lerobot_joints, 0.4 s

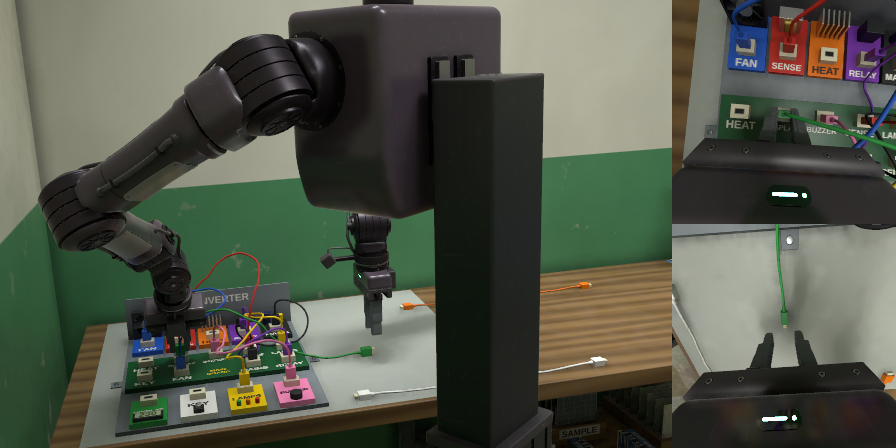R joints 62 60 -108 118 -56 -31 85, 288 -225 904, 0 0 -100, 83 -55 0, 30. L joints 55 31 -90 79 -32 -25 83, 550 58 894, 39 -29 -87, -58 -82 1, 17. Torso joints 905. Base. Camera -612 840 1442, 66 -71 -23, -74 -67 -5
{"right_j1.pos": 62.4, "right_j2.pos": 59.5, "right_j3.pos": -108.2, "right_j4.pos": 117.7, "right_j5.pos": -56.5, "right_j6.pos": -31.1, "right_j7.pos": 84.6, "right_grip.pos": 27, "left_j1.pos": 54.8, "left_j2.pos": 31.3, "left_j3.pos": -90.0, "left_j4.pos": 79.2, "left_j5.pos": -32.4, "left_j6.pos": -24.5, "left_j7.pos": 83.1, "left_grip.pos": 15, "t1.pos": 905.1, "forward.pos": 0.0, "left.pos": 0.0, "turn_left.pos": 0.0}

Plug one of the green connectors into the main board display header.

{"right_j1.pos": 62.6, "right_j2.pos": 59.6, "right_j3.pos": -108.1, "right_j4.pos": 117.7, "right_j5.pos": -56.8, "right_j6.pos": -30.7, "right_j7.pos": 84.6, "right_grip.pos": 27, "left_j1.pos": 54.7, "left_j2.pos": 30.7, "left_j3.pos": -90.0, "left_j4.pos": 78.2, "left_j5.pos": -33.0, "left_j6.pos": -24.3, "left_j7.pos": 83.0, "left_grip.pos": 0, "t1.pos": 904.0, "forward.pos": 0.1, "left.pos": -0.1, "turn_left.pos": 0.0}
